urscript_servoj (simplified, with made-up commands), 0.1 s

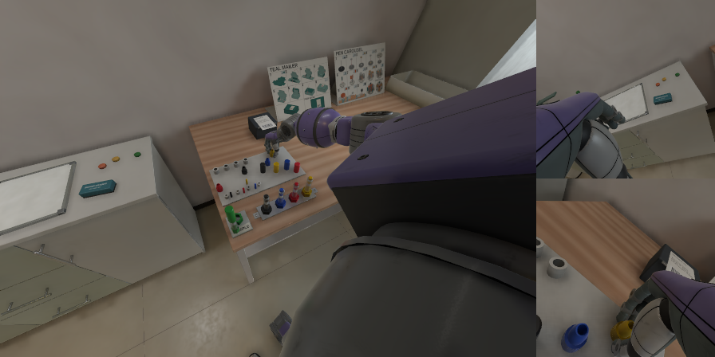R joints 60 60 -63 57 71 -30 11, 531 -509 18, -1 0 -100, 98 -19 -1, 22, tips 15 28 124, 23 64 126, 6 66 125, -10 40 66. L joints 96 60 -38 117 74 -106 44, 447 265 445, 0 0 -100, -100 0 0, 96, tips 15 12 123, 21 -106 124, 4 -106 125, -13 -107 122. Torso joints 496. Base. Head -45 50. Camera 104 -54 576, 45 -45 -77, -71 -71 0
right: servoj([1.0468, 1.0409, -1.0944, 1.0002, 1.2457, -0.5156, 0.1896])
right: rq_move(196)
right: set_thumb([0.015, 0.028, 0.124])
right: set_index([0.023, 0.064, 0.126])
right: set_middle([0.006, 0.066, 0.125])
right: set_ring([-0.010, 0.040, 0.066])
left: servoj([1.6769, 1.0487, -0.6668, 2.0429, 1.2831, -1.8552, 0.7729])
left: rq_move(0)
left: set_thumb([0.015, 0.012, 0.123])
left: set_index([0.021, -0.106, 0.124])
left: set_middle([0.004, -0.106, 0.125])
left: set_ring([-0.013, -0.107, 0.122])
set_torso([0.496])
set_base([0.000, 0.000, 0.0000])
set_head([-0.7850, 0.8729])

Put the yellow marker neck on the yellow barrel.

right: rq_move(219)
right: set_thumb([0.015, 0.032, 0.124])
right: set_index([0.023, 0.058, 0.126])
right: set_middle([0.006, 0.061, 0.125])
right: set_ring([-0.010, 0.040, 0.067])
set_base([0.000, 0.000, 0.0001])
